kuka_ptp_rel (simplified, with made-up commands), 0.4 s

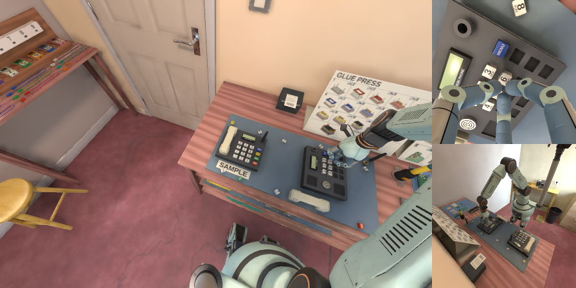R joints 16 34 99 4 40 71, 480 -142 883, 0 0 -100, 1 -100 0, 6, tips 0 -12 145, 9 5 144, -9 5 144. Torso joints 276. Base. Camera 32 235 1508, 45 19 -88, 38 -92 0

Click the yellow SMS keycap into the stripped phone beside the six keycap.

PTP_REL {A1 -8.80, A2 0.35, A3 -2.25, A4 -1.80, A5 1.56, A6 10.14}
GRIP(33.5)
SET_thumb({thumb_x 0.0, thumb_y -3.4, thumb_z 0.1})
SET_index({index_x 3.9, index_y 2.4, index_z 0.2})
SET_middle({middle_x -3.6, middle_y 1.6, middle_z 0.0})
